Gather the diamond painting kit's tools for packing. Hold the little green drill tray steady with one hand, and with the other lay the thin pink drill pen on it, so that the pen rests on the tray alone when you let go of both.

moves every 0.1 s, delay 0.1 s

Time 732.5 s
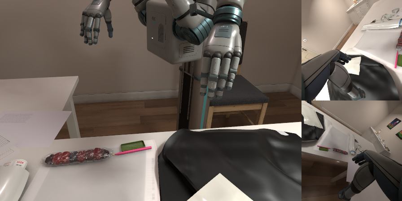C529 R454545443500600500466500406093t515490622i521603619m504605623r487605619l472601598e455480551 L532554367500600500535500594093t515510622i521397619m504395623r487394619l472398598e496484456

hold
Rm500499500
Ri498500500m500485501r500493502l500498501
Ri496500500m500461494r500464501l501481507
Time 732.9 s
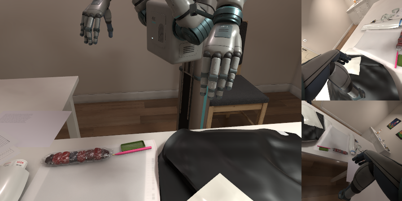C529 R454545443500600500466500406093t515490622i521603619m504602623r487604620l472601599e455480551 L532554367500600500535500594093t515510622i521397619m504395623r487394619l472398598e496484456

Ri495500500m501442477r501441485l504457503
Rm502447465r503437465l509439482
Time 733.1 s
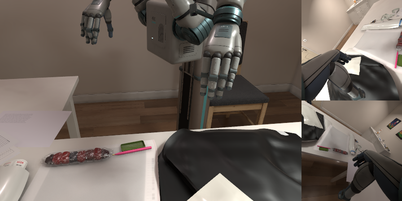C529 R454545443500600500466500406081t515490622i518603619m504569618r487573621l472583605e455480551 L532554367500600500535500594093t515510622i521397619m504395623r487394619l472398598e496484456

Rm502468470r505459461l509450468
Ri499500500r503483470
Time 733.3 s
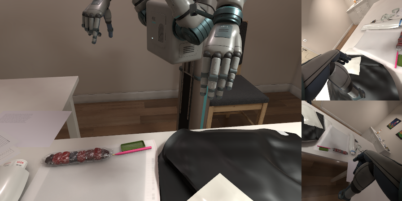C529 R454545443500600500466500406066t515490622i516603619m505540594r490536593l479541589e455480551 L532554367500600500535500594093t515510622i521397619m504395623r487394619l472398598e496484456

Rm501497493r501497490l503492483
Rr500499497l502498494
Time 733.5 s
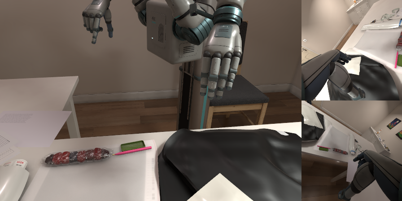C529 R454545443500600500466500406065t515490622i516603619m506537588r491532581l481533574e455480551 L532554367500600500535500594093t515510622i521397619m504395623r487394619l472398598e496484456

Rr500499497 Lm500501500
Rr500499496l501499498 Li498500500m500515501r500508502l500502501
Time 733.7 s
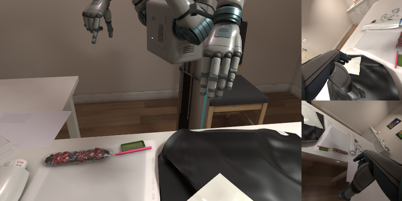C529 R454545443500600500466500406065t515490622i516603619m506537587r491532581l482533572e455480551 L532554367500600500535500594093t515510622i521397619m504395623r487394619l472398598e496484456

Rr500499498 Li496500500m500539494r500536501l501519507
Rr500500498 Li495500500m501558477r501558485l504543503
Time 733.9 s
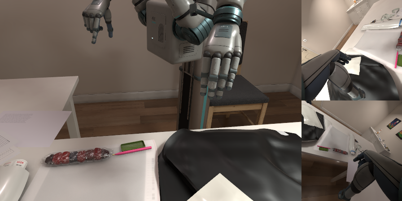C529 R454545443500600500466500406065t515490622i516603619m506537587r491531579l482532571e455480551 L532554367500600500535500594092t515510622i519397619m504410624r487405622l472403601e496484456

Lm502553465r503562465l508561482
Lm502532470r504541461l509550468
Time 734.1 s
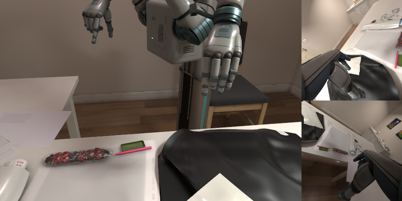C529 R454545443500600500466500406065t515490622i516603619m506537587r491531579l482532570e455480551 L532554367500600500535500594071t515510622i517397619m505451605r488450609l475439603e496484456

Li499500500r503518471l507528470
Lm501503493l503508486
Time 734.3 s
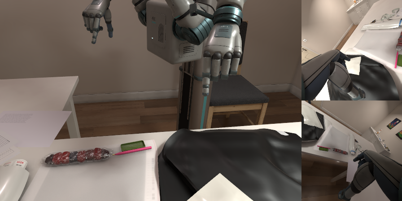C529 R454545443500600500466500406065t515490622i516603619m506537587r491532579l482532570e455480551 L532554367500600500535500594065t515510622i516397619m506463590r491467585l480465578e496484456

Rt500501500i500499500 Lt500499500i500501500l502502493
R502502495500500499500t500512500i499489503 L496501501500505500500t500488500i499511503r500501497
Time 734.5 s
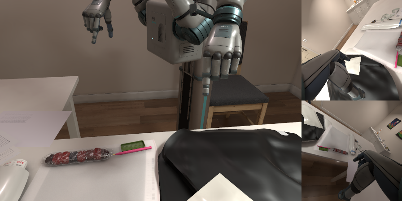C529 R454545443500600500466500406065t515490622i516603619m506537587r491532579l482532570e455480551 L532554367500600500535500594065t515510622i516397619m506463587r491468581l481467574e496484456

R505506488499500497500 L489503503501512500500
R509511479498500495500t500511500 L481506504502521500500t500489500r500500498
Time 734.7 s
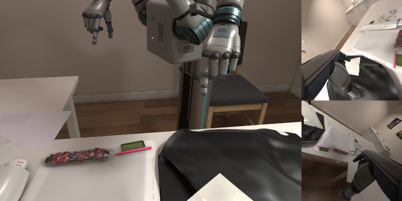C529 R455546441502600500466500406052t515499622i515595621m506537587r491532579l482532570e454480549 L530554367500600500542500591053t515501622i515405621m506463587r491469579l482468571e498483456

R512516470497500494500t500512500i500490502 L474510505503529500500t500492496i500507499
R513519465496500493500t500511500i500489502 L471513506504533500500t500489488i500510490
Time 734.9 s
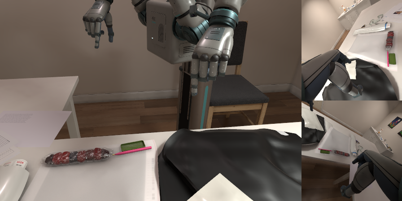C529 R457549434506600498466500406045t515504622i515591622m506537587r491532579l482532570e453482543 L525556369501600502561498579046t515497622i515408622m506463587r491469579l482468571e502480455

R514520464496500492500t500510500i500488501e497512468 L472516507504535500500t500490487i501513484
R513520465496501491500t500507500i500488501 L472518507504536501500t501490488i502510485e519494479
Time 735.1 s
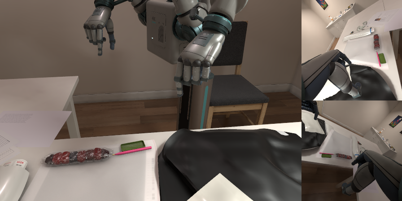C529 R460554426512599495466499406034t515511622i515583623m506537587r491532579l482532570e452485535 L518560371502600505579495561034t515488613i515417614m506463587r491468578l482468571e507478452

R513520466496501492500t500505500i500496500 L474519506504535501500t502488491i502510491e512499475
R513522466496500492500t500504500i500497500 L475522505504535500500t502488494i502510497e505505472
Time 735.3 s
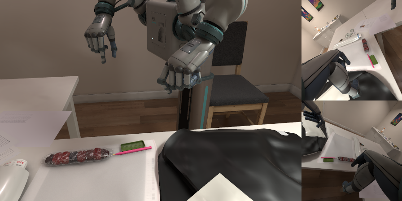C529 R463558419518598492465499406028t515514622i515578623m506537587r491532579l482532570e451488528 L513564372504600507592494538025t516483607i517423606m506463587r491468578l482468571e510477447

R512523467496500492500t500505500i500502500 L477525505504534500500t501489497i501511499e503508470
R512524468495500492500t500500499 L480528504504534501500t500496499i500503499e507508469
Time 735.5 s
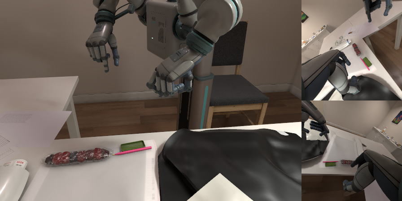C529 R466563411524597490465498406025t515517622i515578623m506537587r491532579l482532570e450493522 L508569374506599508599493512014t517476604i517429605m507463587r491468578l482468571e510479440

R512525468495501492500t500501500i500501500 L483528504503535501500t500493498i501508497m500501497r500501497l501501498
R512526469496501492500t500501500i500501500 L486529504503535500500t500499500i500504500m499500500r500500499l501500500
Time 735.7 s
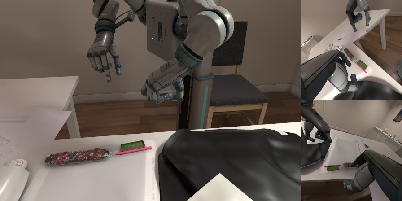C529 R468568404529595486465497406026t515517622i515579623m506537587r491532579l482532570e450499516 L504575375508599509599494486011t517473604i517431604m507464586r491469578l482468570e512481433

R511527470496500492500 L487530503503534500500t500499500m500500501e499518469
R510529471496500492500t500502500 L488532502504534500500t500499501r500500501e492523471
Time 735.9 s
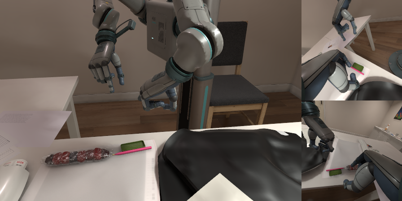C529 R471574397535592484465497406025t515518622i515580623m506537587r491532579l482532570e449505510 L501582376510599509591494460007t517472604i518435605m506464586r491469578l482468570e512485427

R509531473496501492500t500502500 L490532502504534500500t500498499i500503499m501500500r500500499e486528474
R509533476496501493500 L493532501504534500500t501492497i502509496m500501496r500501496l501500497e477533480
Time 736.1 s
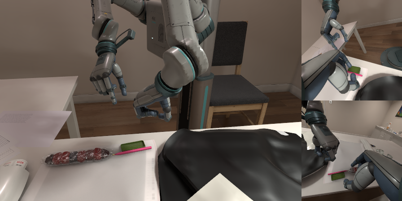C529 R473581391541589481464497407024t515519622i515580623m506537587r491532579l482532570e449513505 L499589376512599509578496438006t517470604i518435605m507464587r491469578l482468570e509491421

R508534478496501493500t500504499i500499500m500499499r500500499 L495532501503534500500t500498499i500502499m500500499r500500499l501500500e462542489
R505537482496500493500t501515496i501488499m500498496r500499496l501500497 L495533502503531500500t500501501i499497501m499500501r500500501l500500501e456547497
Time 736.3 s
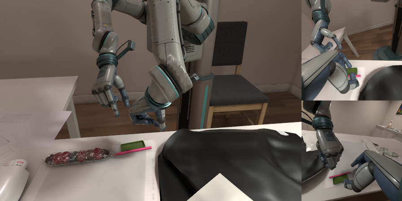C529 R476588386545587479464496407023t515520622i515580623m506537587r491532579l482532570e450521501 L498596376515599508560498420000t518466602i519441603m507464584r492469576l482468568e501500418

R503540486496500494500t500499500i500501500m499500500r500500499l500501500 L495534501502527500500e461547501
R502534492497501496500t500496501i500501500m500500501 L497527501502518500500e475536501
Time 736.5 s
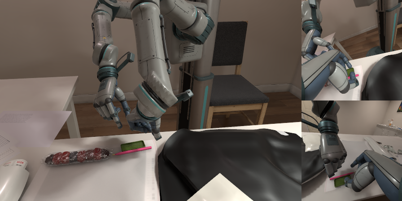C529 R476597383549584477464495407011t516528620i516573623m506535585r491531577l482532569e450531498 L497604377516598507542499409004t517469603i518436604m506464586r492469578l482468570e492510418

R502523496i499502500m500501502 L500518500e487522501
R501512499 L501509500e494511501
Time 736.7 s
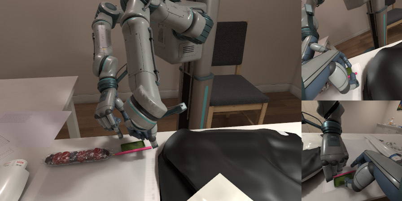C529 R477602382550583475463495407021t515521622i515577623m506536586r491532578l482533570e450535497 L497608377517598507536501407005t517470604i518435605m506464587r492469578l482468570e489515418

R500504500 L500503500499500501500e498503501
R499501500500500500500
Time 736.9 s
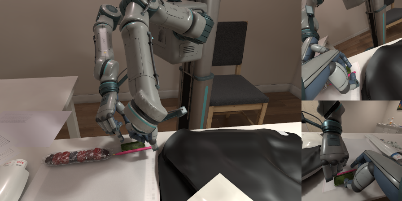C529 R477603382550583475463495407021t515520622i515575623m506536587r491532578l482533570e450536497 L497609377516598506536500407005t518470604i518435605m506464587r492469578l482468570e489516419

R499500500
hold
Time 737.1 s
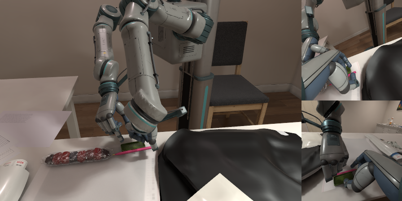C529 R477603382550583475463495407021t515520622i515575623m506536587r491532578l482533570e450536497 L497609377516599506535500406005t518470604i518435605m506464587r492469578l482468570e489516419

hold
L499501501
R499500501 L498503502
